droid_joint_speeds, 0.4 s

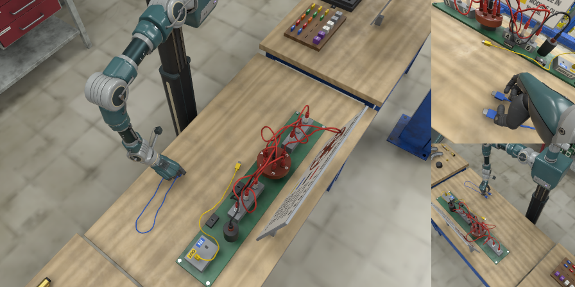R joints 21 88 -108 92 70 28 28, 164 -435 841, -13 30 -95, 99 -1 -14, 17, tips 17 24 106, 17 69 107, 6 43 74, -10 41 66, -21 39 60. Torso joints 888. Base. Camera 721 -949 2181, -29 44 -85, 87 49 -5

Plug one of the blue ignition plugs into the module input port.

[-0.03, -0.24, 0.04, -0.24, 0.11, -0.03, -0.03, 0.82, 0.000, 0.000, 0.000, 0.000, 0.000, 0.000, 0.000, 0.000, 0.000, 0.000, 0.000, 0.000, 0.000, 0.000, 0.000, 0.000, 0.000, 0.000, 0.000]
